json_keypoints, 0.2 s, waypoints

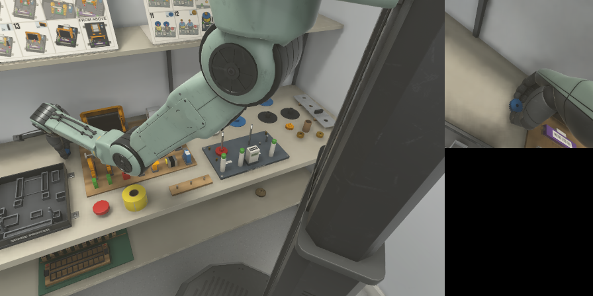R 789 -115 19, 0 0 -100, 76 -65 0, 33, tips 20 31 148, 31 84 150, 8 84 149, -13 48 79. Base. Camera -23 360 747, 26 -70 -67, -91 -40 6
{"arm": {"points": [789.5, -114.9, 138.8, 769.1, -97.7, 18.8, 809.6, -132.6, 18.8], "thumb": [19.6, 31.3, 148.1], "index": [30.6, 83.7, 149.8], "middle": [8.1, 83.9, 149.4], "ring": [-13.2, 48.4, 78.8]}, "base": [0.0, 0.0, 0.000]}

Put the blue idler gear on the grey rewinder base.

{"arm": {"points": [789.8, -114.8, 139.6, 769.2, -97.4, 19.5, 810.5, -132.8, 19.6], "thumb": [19.6, 28.3, 148.1], "index": [30.6, 84.7, 149.8], "middle": [8.2, 84.9, 149.4], "ring": [-13.2, 48.4, 79.8]}}
